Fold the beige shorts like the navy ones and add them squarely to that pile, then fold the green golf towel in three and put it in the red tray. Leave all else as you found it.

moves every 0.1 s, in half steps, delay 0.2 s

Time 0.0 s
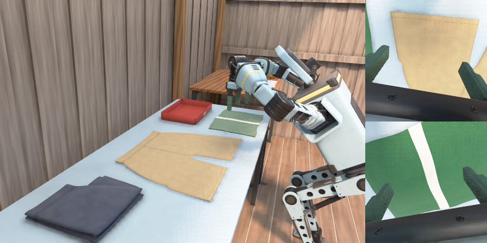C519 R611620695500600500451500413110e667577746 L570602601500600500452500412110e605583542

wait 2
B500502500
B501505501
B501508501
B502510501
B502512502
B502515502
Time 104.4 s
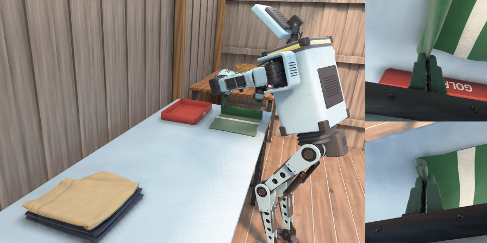C519 R631642708502600499463500407005e672573770 L576640730482598508463500407004e555588655

R488506470 L488508465e478500472
R488510470e467506481 L488510465
R489512468 L487514467
R488514470 L487516467
R490518471 L487518467
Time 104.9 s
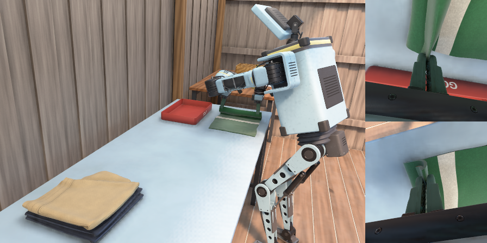C519 R627642699502600499463500407004e661575765 L572641720482598507463500407004e548589645

R489518472 L488518470
R491520473 L489522472
R490522475 L489524472
R491522478 L492522476
R494520481 L492522480
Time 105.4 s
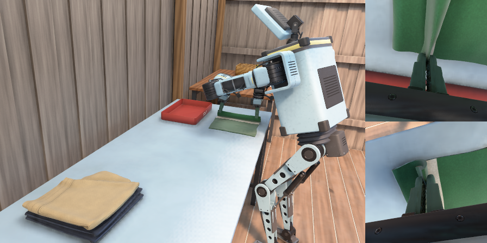C519 R624647691503600499463500407004e656579760 L569645712482598507463500407004e546591638

R495516487 L494518486
R495512491 L495512491
R498506495
hold
hold
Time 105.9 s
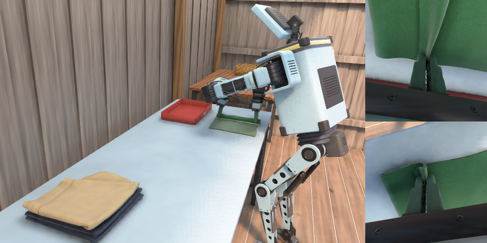C519 R622652687503600499463500407005e652583756 L567650707482598507463500407004e544594633

R500498500498500499526 L500498500500500500526
R500496500498500499540 L500496500500500500540
R500496500500500500540 L500496500499500502540
R500498500500500500535 L500498500499500502536
L500498500500500500500
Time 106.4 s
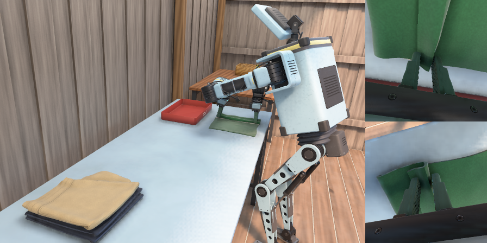C519 R622651687503600499463500407034e652583756 L567650707482598507463500407034e544594633

hold
hold
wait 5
R500504500 L500506500
R499508497 L501512498
R499512497 L501514498
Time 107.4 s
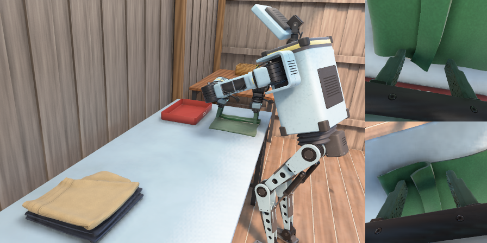C519 R622651687503600499463500407062e652583756 L567650707481598507463500407062e544594633

R499510497 L497512496
R495506488 L495506488
R491502478 L491502478
R489500472 L489500472e486492473
R490500471 L490500471
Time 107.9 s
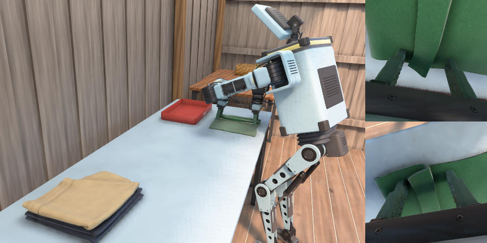C519 R622654685503600499463500407062e650585754 L566652705481598507463500407062e544595630

R489500472 L489500472
R489500472 L489502472
R489500472 L489500472
R491502473 L489500472
R491502473 L489500472
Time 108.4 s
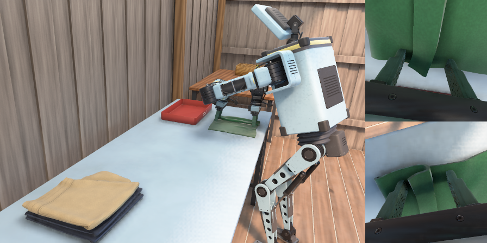C519 R619654678503600499463500407062e646586748 L563652698481598507463500407062e541594624

R489500472 L489502472
R489500472 L489500472
R489500472 L489500472
R489500472 L489500472
R489500472 L489502472
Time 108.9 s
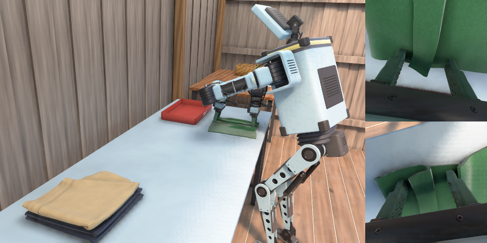C519 R616654670503600499463500407062e641587742 L560652691481598507463500407062e539593616

R489500472 L489500472
R491500473500500500496 L491498473500500500497
R494490479 L497488479499500497495e494484481
R495478487498500499493 L503476481497500496490
R495462487497500496500 L506460478498500495500
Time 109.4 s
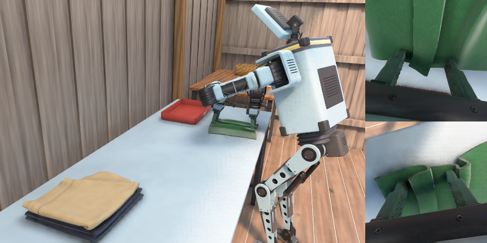C519 R613654663503600499463500407058e637588735 L557652683481598508463500407061e538592608

R498452481498500495497 L511448470497500492497
R498446477498500495500 L510442465497500492500
R497448479498500495500 L510444467497500492500
R496458485498500495500 L508456475496500494500
R499472488 L504468482495500496500
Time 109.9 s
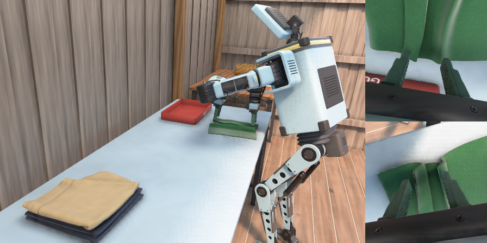C519 R612643658506600497463500407048e633584732 L559641676487599506463501407048e536585601

R500486496 L503484490497500496500
R499496497501500498497 L501496498499500497497
L500502500500500500500
R500500500
L500500500
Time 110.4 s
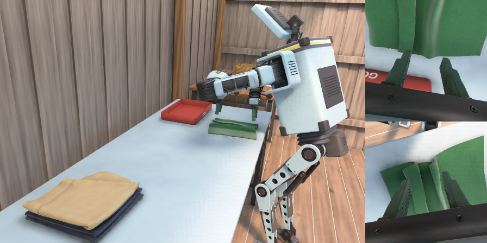C519 R612636655509599497463500407046e631581730 L560633672491600504463500407045e535582598

hold
hold
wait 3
R502500510499500502494 L501500512499500502494
R505502522497500505480 L503502526496500503480
R507504537495500506500 L506504543496498505500e500502555
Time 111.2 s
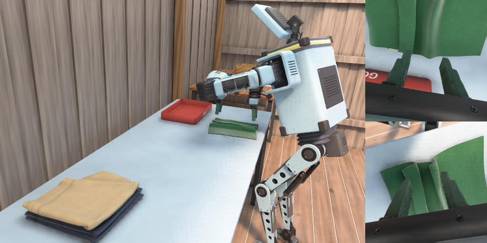C519 R612636656509600497463500407045e632581731 L560633672490599504463500407039e535582600

R508506546495500506480 L508508553495498506486
R510510547495500506500 L508512557495500506500
R508516546495500506495 L508518557495500506494
R507520541496500507500 L507522550495500506500
R506522534497500505495 L506528538497500505495
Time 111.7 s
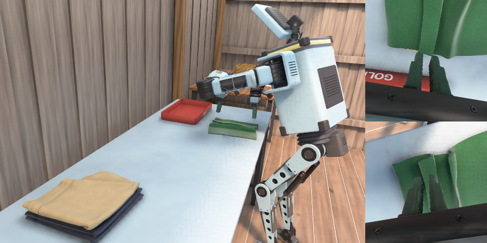C519 R614638666503600492463494407004e638582741 L562636685486599499464494407005e536584614

R506526521498500504500 L504530524
R504530511499500502500 L502532514499498502500
R500534504 L500536504
R499536502 L500538500
R500532500 L500532500
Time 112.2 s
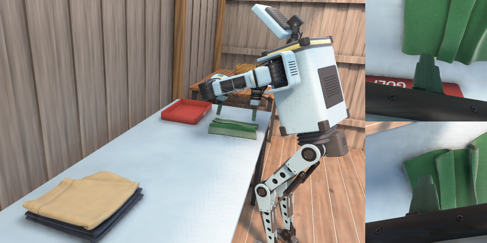C519 R615646673499599490463490407000e646586749 L563645693482598496465490407000e540589625

R500524500 L500524500
R500516500 L501516498
R500512500 L500512500e498498499
R500508500 L500510500
R500508500 L500508500
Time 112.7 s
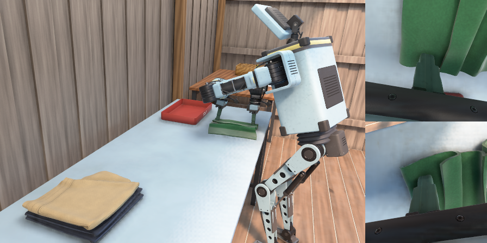C519 R615652673499600490463491408000e647589748 L563651693482598496465490407000e541592625

R500508500 L500508500
R500508500 L500508500
R500506500 L500506500
hold
hold
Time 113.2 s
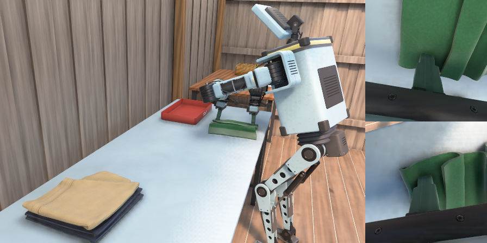C519 R615654673499600490463491408000e647590748 L563653693482598496465490407000e541592625

R498502495495500502512 L498502495497500501512
R496502489492500503520 L496502489493500501520
R496502489 L495502487495500502500
R495504491500502500517 L495500488497500501530
R495504491503502499500 L495502488500500500500
R497504492504500497510 L495502488504500500540
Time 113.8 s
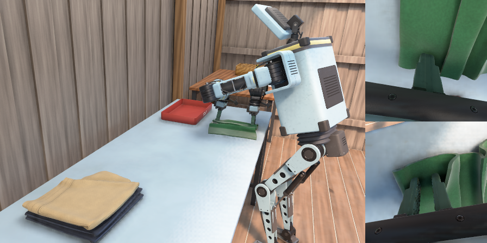C519 R615654671498599487463487408020e648591748 L563653691481598493465487407000e541592625

R496504489504498497500 L496502489505502498500
R495504491505500498510 L496502489506502496525
R495504488504500500500 L496504489
R495504491503500499510 L496504489504500497510
R495504488503500499500 L496504489
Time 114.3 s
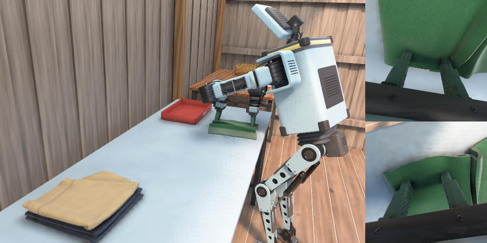C519 R613654669500600490463491408050e644590744 L562653688483598497464491407050e539591619

R496506489504500497510 L495504488503500499510
R495504488503500499500 L495504487503500499500
R496504489503500499510 L495504488503502499510
R496504489 L495504488
R495504491500500500510 L496504489500500500510
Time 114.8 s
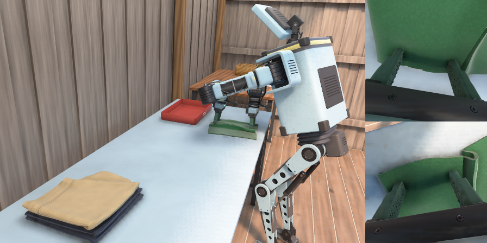C519 R612654666501600494463495407070e640590739 L561653686484599501464495407070e538591614

R495504488500500500500 L495502487500500500500
R496504489500500500510 L495504488500500500510
R496504489500500500500 L495504488
R496504489500500500509 L496502489500500500508
R496504489 L495504488
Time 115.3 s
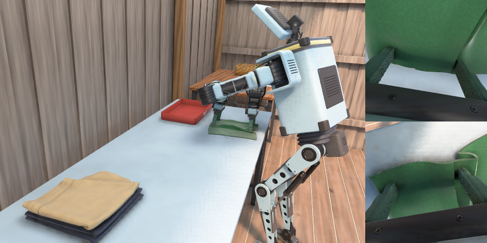C519 R611654663501600496463497407099e638590736 L559653682485599503463497407100e538591609

R496506489 L496504489498500499500
L497502492498500499497
hold
hold
hold
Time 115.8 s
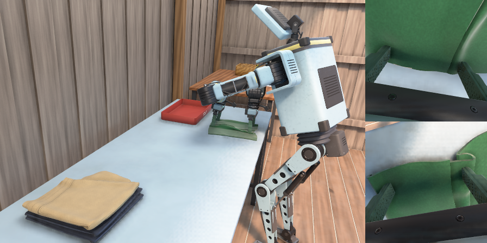C519 R610654661501600496463497407107e637591734 L559653681485599504463498407105e538590607

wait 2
R500496500501500498500 L500496500
R500488500503500499497 L500486500500500500500
R500478500503500499500 L500476500503500499500
R502468501504500497490 L500468500504500497493
R504464502 L503462499502500496500e493478496
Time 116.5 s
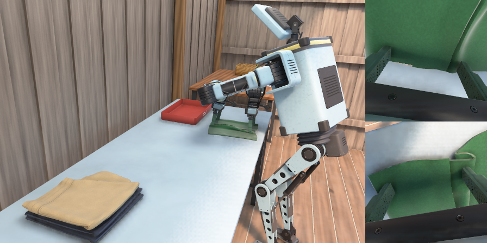C519 R610651661502600497463498407104e636589734 L558650680486599504463499407105e537589607

R508462502501500498481 L506460496500500496479
R517464502499500497500 L512462488496500494500
R526468502498500495474 L518464482497500492474
R529472501498500495500 L521468479497500492500
R530478502499500493482 L524474478496500494482
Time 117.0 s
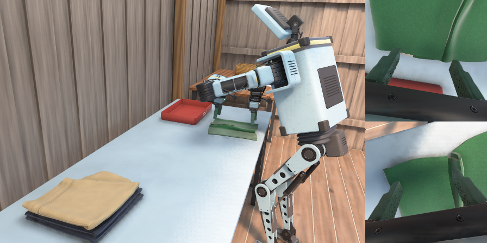C519 R613642661504600498463500407071e635585735 L561640679490599504463500407071e536585605

R527486500499500493500 L520482481496500494500
R518490500 L513488486498500495500
R511496501499500497500 L506494492
hold
hold
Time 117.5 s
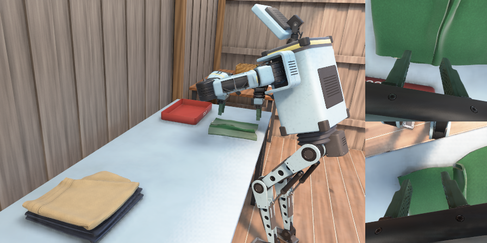C519 R620637661509600497463500407046e636584737 L565635674495600502463500407046e535583603

hold
B499502500
B497507500
R499500497 B493514500
B490521500
B488527500
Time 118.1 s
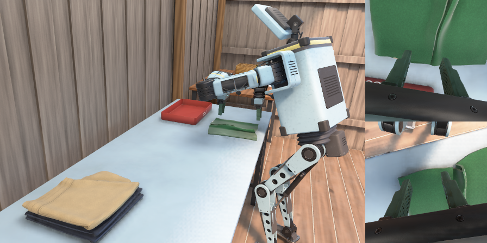C519 R619637660509599496463500407046e635584734 L565635672495600502463500407046e534583599

B486531500
B485532500
B485531500
B487528500
B489524499
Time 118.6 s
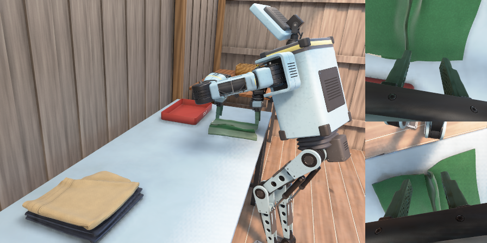C519 R614637645510599496463500407046e630584720 L559635657495600502463500407046e529583586

B491519499
B494512500
hold
hold
hold
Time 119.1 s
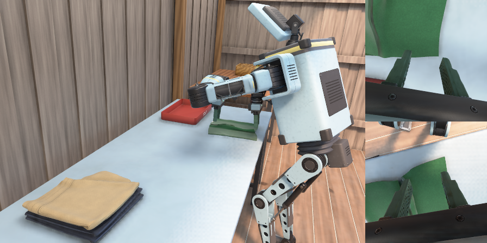C519 R609637632510599497463501407046e626584707 L555635644495600502463500407046e525583573

hold
hold
hold
hold
hold
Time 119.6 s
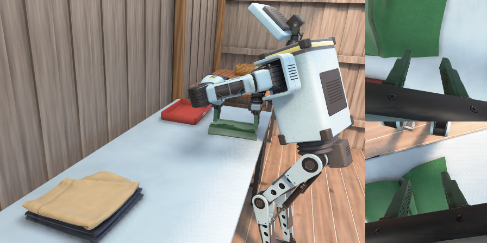C519 R609637632509599497463500407046e626584708 L555635644495600502463500407046e525583573

R498504499 L496506500499496502500
R495510496 L491514500501490503500
R493518492501500503500 L488524501503484504500
R493524492 L486532502502480505500
R493530492 L486538502502480505500
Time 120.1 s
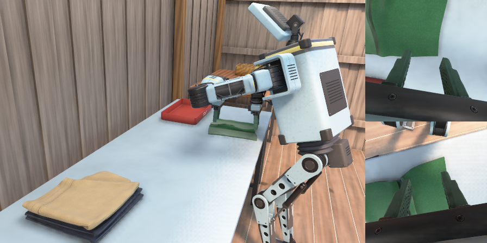C519 R609639632509600497463500407046e625585707 L554637645494600502468500405046e525584573

R492538494499500502500 L487542503500484504500
R495538497 L490542502501488503500
R496536498 L493538501502492501500
R498528499 L496530500
R500520500 L500522500
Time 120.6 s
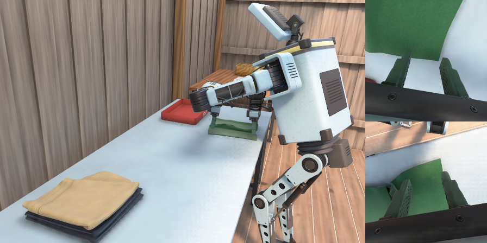C519 R607648630508600497463500407046e626589705 L551648645490600502483500401046e527589572

R500516500 L500514500
R500512500 L500510500
R500510500 L500510500
R500510500 L500510500
R500510500 L500510500
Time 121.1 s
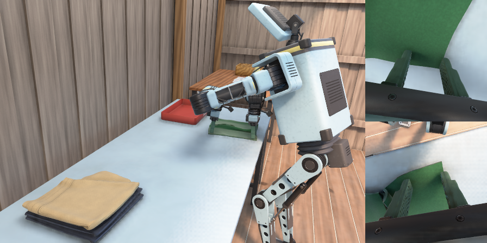C519 R607653630508600497463500407046e627591704 L550652645490599502484500401046e527591572

R500510500 L500508500
L500506500
hold
hold
R500504500500500500492 L501504503498500499493
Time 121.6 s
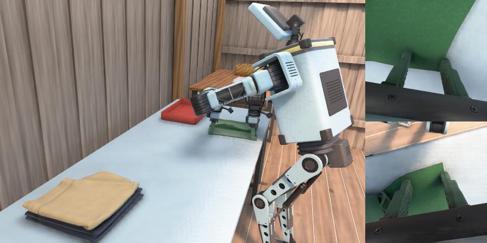C519 R607655630508600497463500407046e627592704 L550654645490599502484501401045e528592572

R500504500500500500490 L500504504498500499490
R500504500500500500495 L500506504
R500504500500500500490 L502504505500500500492
R500504500500500500495 L501504507
R500504500500500500497 L499506506500500500496
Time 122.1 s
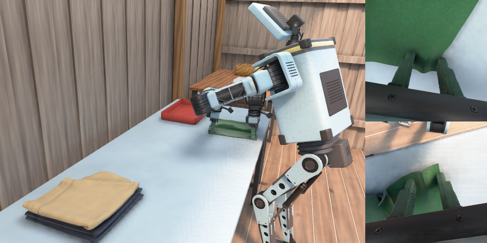C519 R607655630507600497463500407027e627592704 L551654646490600502484500401029e528592573

L501504507
R500504500498500499490 L501504507499500502494
L501506507e497496510
R500504500500500500497 L499504506500500500495
L499504506
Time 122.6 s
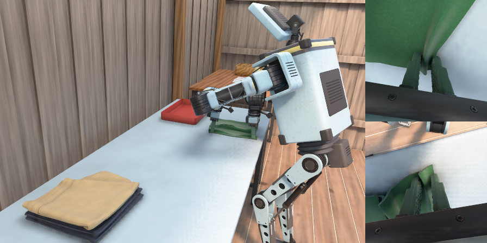C519 R607655630508600497463500407016e627592704 L551654648490599502484500401017e528593575

R500504500500500500493 L501504507500500500494
R499504502500500500493 L500504509500500500494
L500506509
L501506507
hold
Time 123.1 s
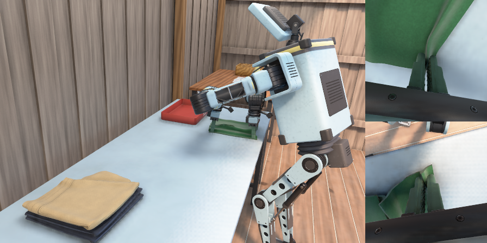C519 R607655630507600497463500407006e627592704 L551654650490599501484500401006e528592577

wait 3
R498502499 L497502501
R495500497 L496500500500502500500
R493496496 L492496498500504500500
R491492496 L490492497502506501500
R487490494 L490488497502508501500
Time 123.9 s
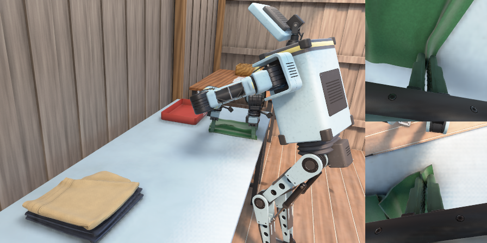C519 R606655630507600497463500407006e626591703 L551654650490600501483500402005e528592577

R488486492 L488486497500510500500
R488486492 L488486497500510500500
R487486494 L488486497500508500500
R487486494 L488486497500508500500
R488486492 L490486497500508500500
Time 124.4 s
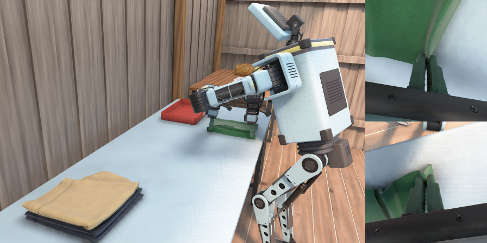C519 R603651628507600497463500407006e624589701 L548651649490599503475500403005e527589575

R488488492 L490488497500508500500
R489490495 L491488496500508500500
R493494496 L495492497500506500500
R495496496 L496494500500504500500
hold
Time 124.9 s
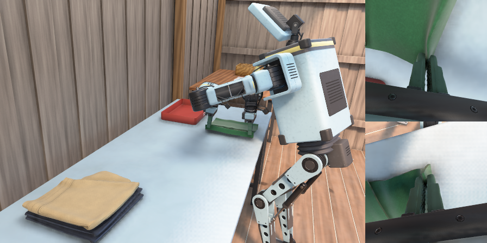C519 R600648626507600497463500407006e623588699 L545647648490599503468500405005e526587573

R500498500
hold
hold
R501496503 L501496503
R503490508 L501490507
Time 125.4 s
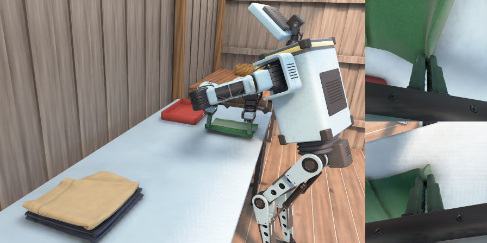C519 R599647626507600497463500407006e622588699 L545646648490599504467500406005e526586573

R504482515 L505482513500502500500
R506476521 L506476519
R507472526 L506472523500502500500
R509472527 L507472526500502500500
R510472529499500502500 L510472529
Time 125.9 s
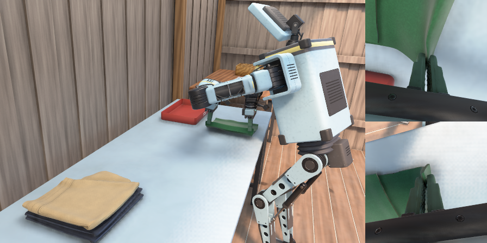C519 R601642630507600497463500407006e624585704 L546641652490599504465500406005e525585577

R511474532501500503500 L511472532500502500500
R512474535 L510472534
R511474537 L514474536499502502500e500486540
R511478537502500501500 L513478537501504503500
R513482537 L513482537
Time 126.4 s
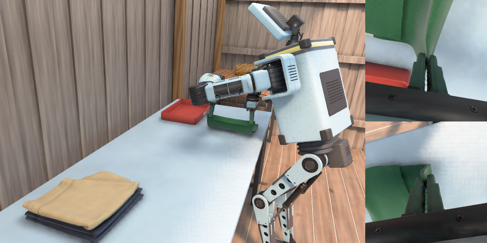C519 R604635638506600498463500407006e627581711 L549634660491599504464500407005e525584585

R513490537 L514490536
R513498537499500502500 L514496536501500503500
R513506537 L513506537
R515512538 L513514537501500503500
R514520536 L514520536
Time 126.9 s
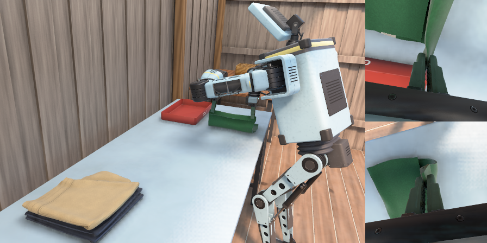C519 R607632649504600498463499407006e633578720 L553631670489599504463500407005e527582596

R514524536502500501500 L514524536502500501500
R514524536 L512524535
R513524533 L511524532501502503500
R512526530 L510526529
R510528529 L511528528502500501500
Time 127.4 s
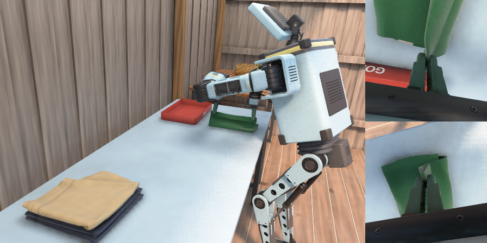C519 R611638659504600499463500407006e642579728 L556637680487599505463500407005e531585606

R511530528 L511530528e515508523
R510534525 L510532525e515508523
R509532522501500503500 L507532521
R508528520 L507530517
R505520513 L505520513
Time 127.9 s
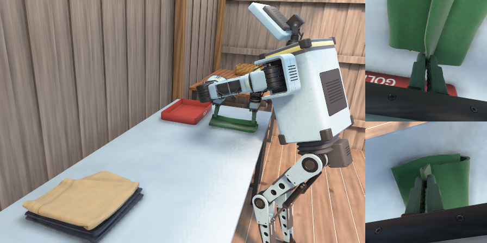C519 R614646666504600499463500407006e650582732 L559645688487599505463500407005e536588613

R502516510 L503514508501500503500
R502508505 L503508504
hold
hold
hold
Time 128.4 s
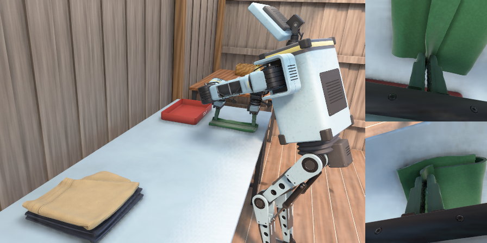C519 R615651669503600499463500407005e654584734 L560649690486599506463500407005e539591615

R504500497 L503500499
R509500495 L508500497
R511502496 L511502496
R508500497500500500520 L508500497500500500520
R505498498
R503496499500500500532 L502496501501500498532
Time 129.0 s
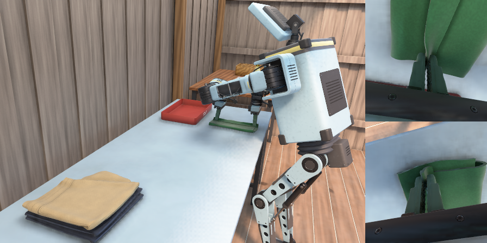C519 R617651668502600499463500407008e654585734 L562649689486599506463500407008e539591615

R500494500 L501494498
R496490498 L499488497
R495478496 L498476495
R492466489500500500490 L495466491500500500490
R485466477 L492466480
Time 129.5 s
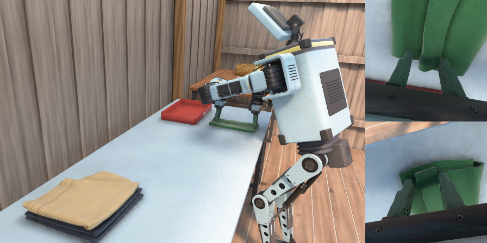C519 R617647668502600499463500407040e654583734 L562646689486599506463501407040e538590615

R477472466500500500477 L486474469500500500476
R475488465 L484490461e478490467
R477502466 L486502464
R487506480 L493504479
hold
